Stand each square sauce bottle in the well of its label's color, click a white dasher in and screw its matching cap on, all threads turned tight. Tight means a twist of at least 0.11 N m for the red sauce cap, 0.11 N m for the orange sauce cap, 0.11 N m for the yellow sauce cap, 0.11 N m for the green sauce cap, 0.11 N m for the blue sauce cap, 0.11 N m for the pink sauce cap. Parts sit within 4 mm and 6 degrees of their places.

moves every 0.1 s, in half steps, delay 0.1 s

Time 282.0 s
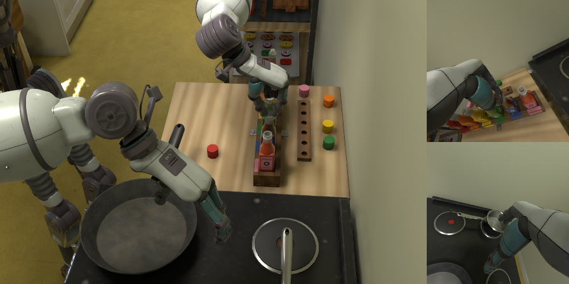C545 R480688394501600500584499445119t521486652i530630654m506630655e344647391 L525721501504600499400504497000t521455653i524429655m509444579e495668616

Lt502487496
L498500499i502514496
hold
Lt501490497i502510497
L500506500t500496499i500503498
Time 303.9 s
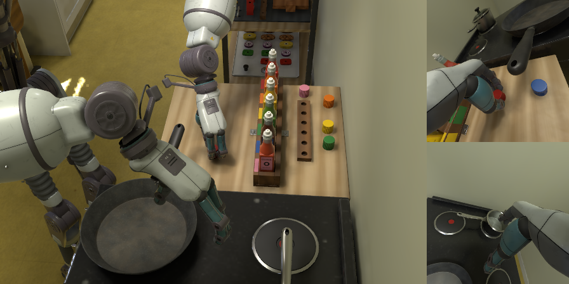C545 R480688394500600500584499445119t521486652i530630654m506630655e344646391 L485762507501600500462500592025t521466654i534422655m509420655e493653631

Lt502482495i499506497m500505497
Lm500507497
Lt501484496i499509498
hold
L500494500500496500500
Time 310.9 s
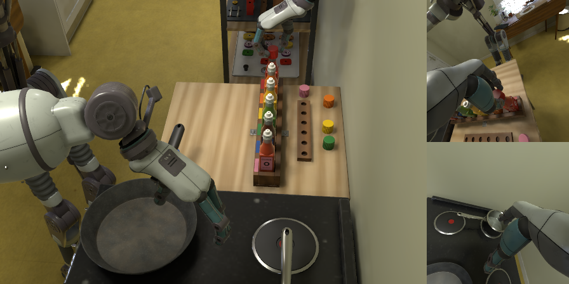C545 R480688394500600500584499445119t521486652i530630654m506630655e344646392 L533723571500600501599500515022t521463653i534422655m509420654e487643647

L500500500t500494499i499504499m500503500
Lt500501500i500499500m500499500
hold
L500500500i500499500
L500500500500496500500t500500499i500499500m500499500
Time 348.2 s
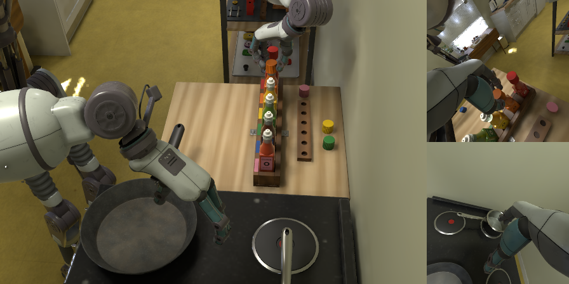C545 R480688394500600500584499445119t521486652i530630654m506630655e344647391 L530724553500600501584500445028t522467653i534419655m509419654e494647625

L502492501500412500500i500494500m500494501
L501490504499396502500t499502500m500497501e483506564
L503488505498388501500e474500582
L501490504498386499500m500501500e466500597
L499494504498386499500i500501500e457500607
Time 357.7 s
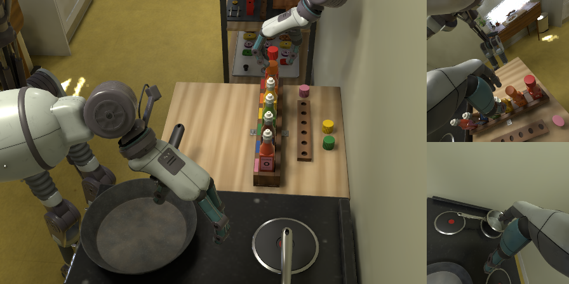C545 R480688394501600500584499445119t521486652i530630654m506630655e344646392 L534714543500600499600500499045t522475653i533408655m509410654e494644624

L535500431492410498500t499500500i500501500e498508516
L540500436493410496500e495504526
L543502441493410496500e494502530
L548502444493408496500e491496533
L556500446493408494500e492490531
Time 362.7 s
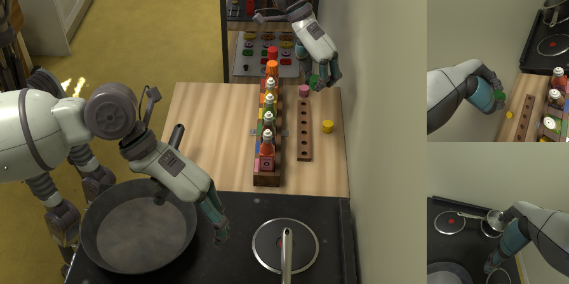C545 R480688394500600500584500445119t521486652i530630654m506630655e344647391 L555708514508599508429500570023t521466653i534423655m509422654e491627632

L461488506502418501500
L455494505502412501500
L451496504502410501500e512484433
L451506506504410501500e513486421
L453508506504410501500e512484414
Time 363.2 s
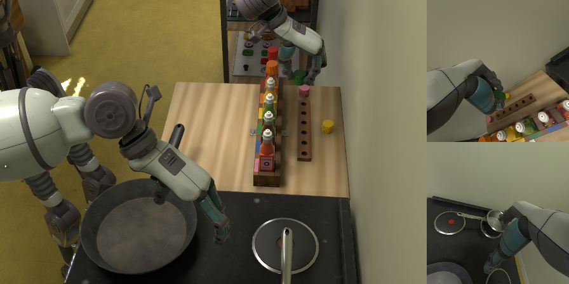C545 R480688394500600500584499445119t521486652i530630654m506630655e344646391 L544705516500600510400500501023t521466653i534423655m509422654e493629624

L452514508504410501500e510488414
L454514509504410501500e509498420
L456516509503410503500e505496421
L456526509503410505500e499476417
L465530505503410503500e497480425
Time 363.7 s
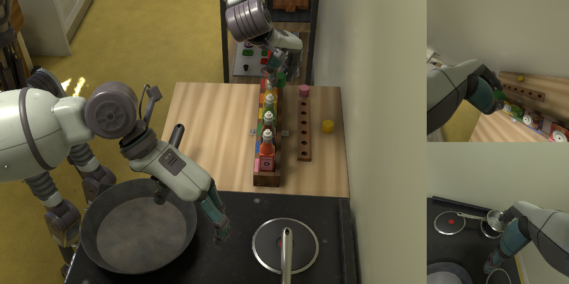C545 R480688394500600500584500445119t521486652i530630654m506630655e344647391 L532709518493600506431500428023t521466653i534423655m509422654e496627605

L474534504503416503500e497492433
L482536504503430505500e497500450
L491528502501448502500e499506467
L496516501501472502500
L498508501
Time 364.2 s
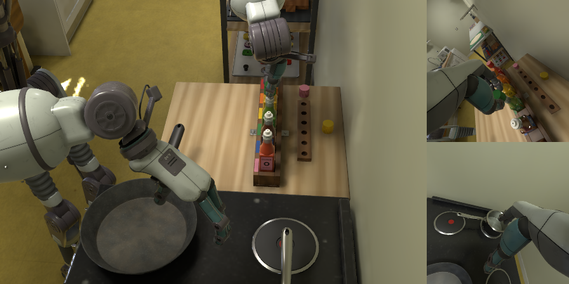C545 R480688394500600500584499445119t521486652i530630654m506630655e344646392 L527716518490599502486500401023t521466653i534423655m509422654e495625591

hold
hold
hold
L500504500
L502508501501500498500
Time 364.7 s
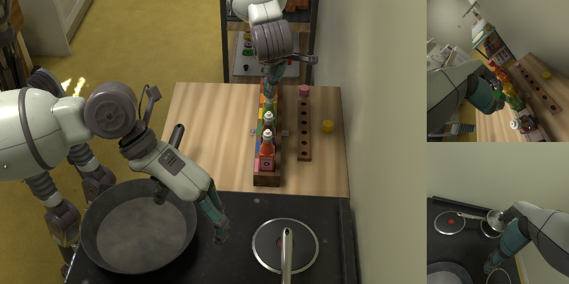C545 R480688394500600500584499445119t521486652i530630654m506630655e344646392 L527716519489599502487500401023t521466653i534423655m509422654e495626590

L499514502501500496500
L499518502501500496500
L499518502
L500518500
L500518500
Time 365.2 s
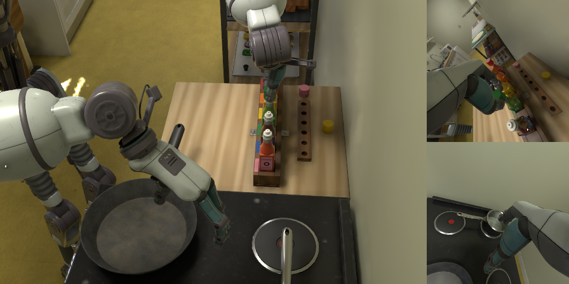C545 R480688394500600500584499445119t521486652i530630654m506630655e344646392 L527720519491600502487501401023t521466653i534423655m509422654e495627590

L500516500
L500514500500504500500
L499508498498530499500
L499506498498562499500e499478520
L499508498500590500500
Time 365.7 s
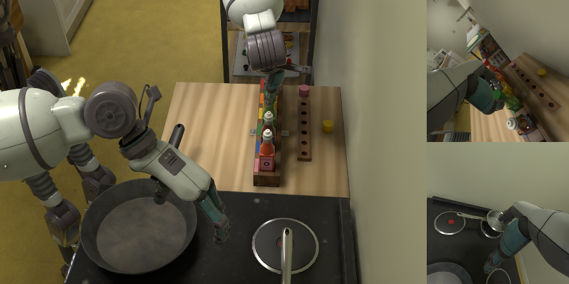C545 R480688394500600500584499445119t521486652i530630654m506630655e344646392 L527723519492600503473501404022t521465653i534423655m508422654e496628590

L498508499500608500500e497468559
L496506499498616499500
L496508501498616501500e496506609
L496506501498616501500e492518622
L498508501496616499500
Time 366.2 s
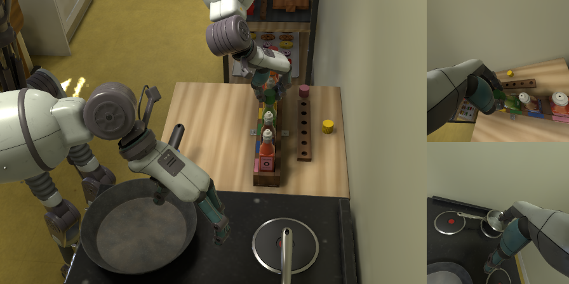C545 R480688394501600500584499445119t521486652i530630654m506630655e344647391 L527723518498600510405501469022t521465653i534423655m508422654e494623607

L495508503496616499500e479512625
L495506503498612501500e474506613
L497506503498600501500
L499506504496584501500
L499506504496576501500e482500551
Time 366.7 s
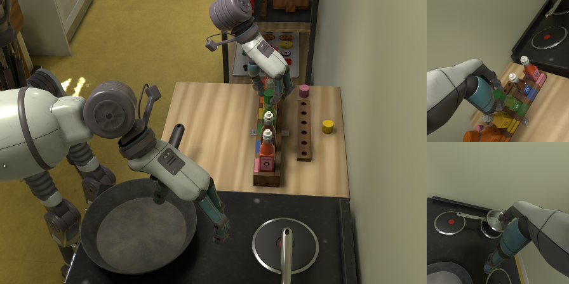C545 R480688394501600500584499445119t521486652i530630654m506630655e343646392 L526723518507599508421501561022t521466653i534424655m508422654e489625635

L499506502498566501500
L499506502498554501500i498511497
L501506502499546502500
L501506502499544502500
L501506502499544502500e501524511
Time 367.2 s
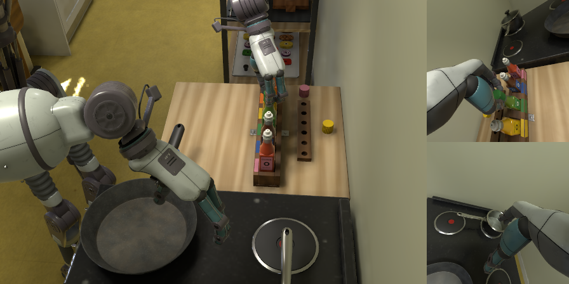C545 R480688394501600500584499445119t521486652i530630654m506630655e344647391 L526723519509600503462501593022t521466653i533424655m508422654e486623642

L501506502499546502500e503554519
L501506502499548502500e505574522
L501506502498550501500e504576516
L501506502498550501500
L501506502499550502500
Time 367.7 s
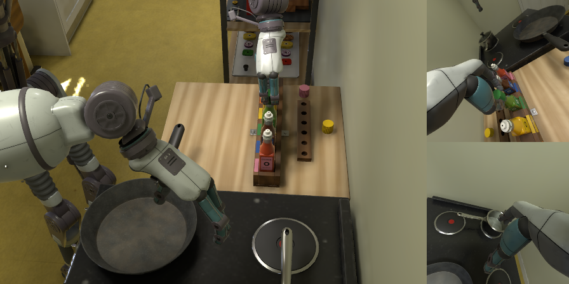C545 R480688394500600500584499445119t521486652i530630654m506630655e344647391 L526723519509600498504501600022t521466653i533424655m508422654e487635646

L501506502500560500500
L501506502500572500500
L501506502499578502500e522528442
L501508502501592502500
L504506501502604501500e530518396
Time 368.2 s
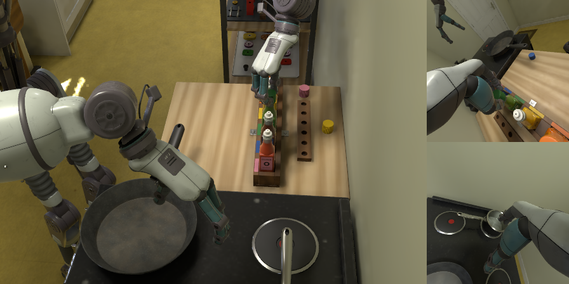C545 R480688394500600499584499445119t521486652i530630654m506630655e344646391 L526723519507600493561501579022t521466653i533424655m508422654e490645639

L502508499502600501500m501506499
L502506499502584501500e520508408
L502506501502552501500
hold
hold
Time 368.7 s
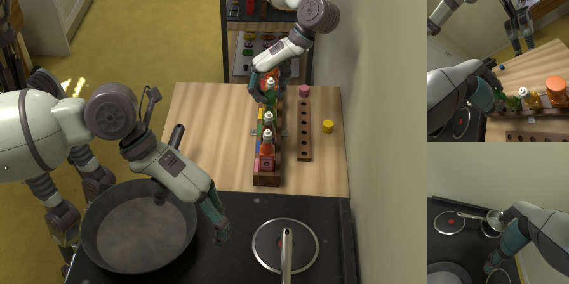C545 R480688394500600500584500445119t521486652i530630654m506630655e344647391 L526723519501599490598501522023t521466653i533424655m510422655e496648618

hold
hold
hold
hold
hold
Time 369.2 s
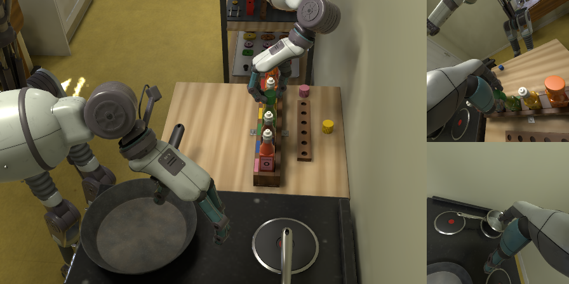C545 R480688394500600500584499445119t521486652i530630654m506630655e344646391 L526723519501600491598501522023t521466653i533424655m510422655e496648617

L500504500t502488498i499507498m499504499
L500502500t500497500i500502500m500501500
Lt500501500i500499500m500499500
hold
Li500499500m500499500
L500502500502496501500t500501500i500499500m500499500
L500498500502470501500t500503500i500496500m500496500
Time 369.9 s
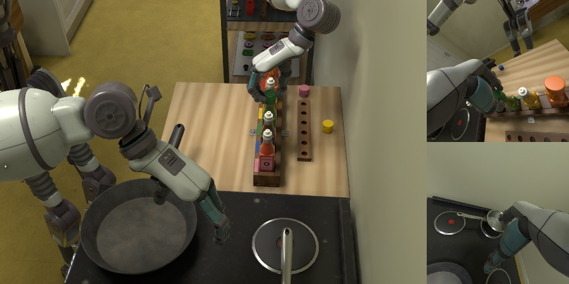C545 R480688394500600500584499445119t521486652i530630654m506630655e344646391 L526723519501600491598501522026t521468653i534422655m509421655e496648617

L500496500502440501500t501507499i499490499m500491499e488492559
L499490502502414501500t501505500m500493500
L498486501502398501500t500502500i500495500m500497500e474478599
L498488501499398502500t500498500e473474594
L498490499498406501500t500497500e473472580
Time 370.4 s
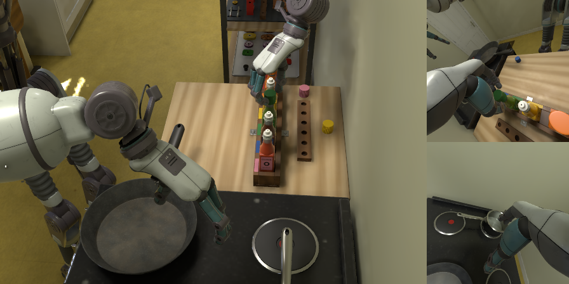C545 R480688394500600500584499445119t521486652i530630654m506630655e344646392 L526722519505600496570500572041t521474653i533413655m509413655e492645632

L501494498498418501500e475472562
L501494496498432501500
L501500498498440501500
L500502500498442499500e489466520
L500498500498444499500
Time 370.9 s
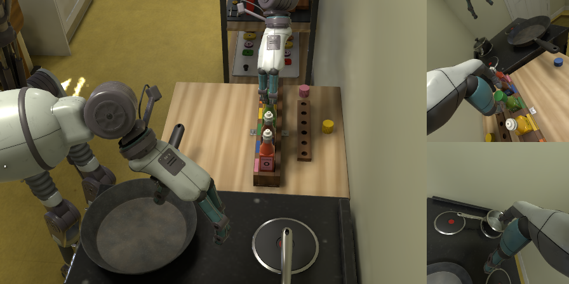C545 R480688394500600500584500445119t521486652i530630654m506630655e344646392 L526721519505600500506500600038t522471653i534413655m509413654e487638645

L498498499500446500500e493476511
L498500499499448502500e497506512
L498500499499448502500e499526512
L500500500500444500500e500532506
L502498499500438500500
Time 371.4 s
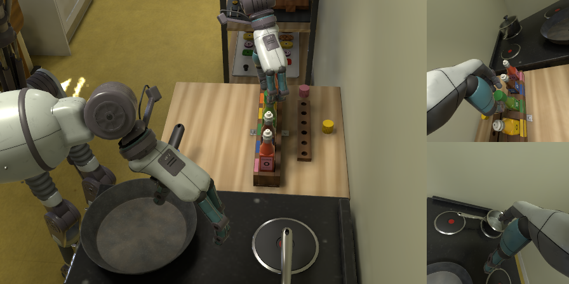C545 R480688394500600500584500445119t521486652i530630654m506630655e344647391 L526721519503600501458500591037t522471653i534413655m509413654e486635648

L502500499500434500500
L501502498500432500500
L499500498500422500500e518500455
L501502498500410500500
L501500498500398500500e529494413
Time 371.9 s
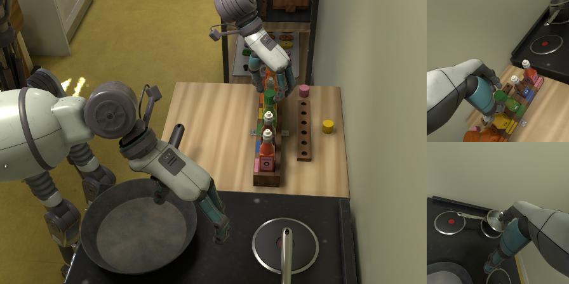C545 R480688394500600500584499445119t521486652i530630654m506630655e344646391 L526720519501600501413500549037t522471653i534413655m509413654e488638643

L498504499500392500500
L499502498502398499500e528498394
L499502498502412499500
L498500499504442499500
L498500501504474501500
